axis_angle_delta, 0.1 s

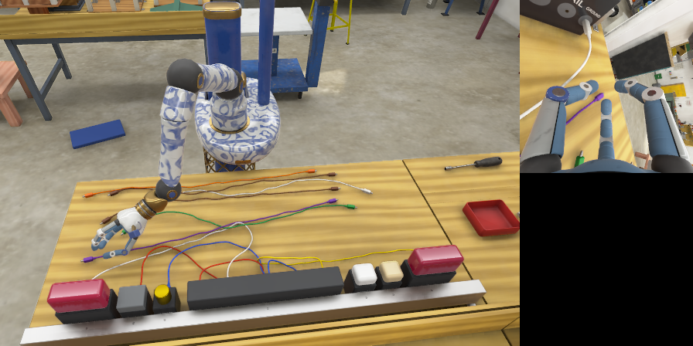R 575 -399 82, 46 -79 -42, -65 -62 45, 28, tips 0 -22 147, 19 12 147, -19 11 146. Base. Camera 1170 -39 962, -69 10 -72, 12 99 2

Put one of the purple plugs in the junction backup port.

position: -1.0 0.2 -0.5; rotation: 0.42 0.14 -0.89 9.5; gripper: 2.9; thumb: 0.0 -0.1 0.0; index: 0.0 0.0 0.0; middle: 0.0 0.0 0.0
base: 0.0 0.0 0.0
